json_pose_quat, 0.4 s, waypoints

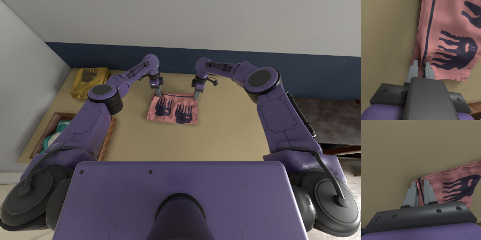R 582 -104 822, -21 12 -97, -97 9 22, 18. L 605 142 821, -23 -8 -97, -97 7 22, 18. Base. Head 0 66. Camera 110 0 1486, 41 0 -91, 0 -100 0
{"right": {"position": [0.582, -0.104, 0.822], "rotation": [0.037, 0.666, -0.736, -0.113], "gripper": 0.018}, "left": {"position": [0.605, 0.142, 0.821], "rotation": [0.110, 0.679, -0.725, -0.049], "gripper": 0.018}, "base": [0.000, 0.000, 0.000], "head": [-0.002, 1.149]}

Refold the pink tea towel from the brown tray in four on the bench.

{"right": {"position": [0.585, -0.104, 0.822], "rotation": [0.031, 0.667, -0.736, -0.107]}, "left": {"position": [0.608, 0.145, 0.821], "rotation": [0.107, 0.679, -0.726, -0.040]}}
